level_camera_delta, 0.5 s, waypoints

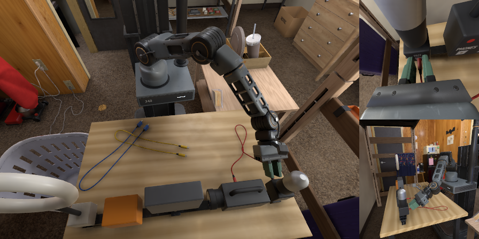R 336 588 199, 12 52 -84, -99 0 -14, 18. Base. Camera 667, 0 80 60, 100 0 0

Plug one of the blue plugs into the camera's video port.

R500496503500500500502 B500500500
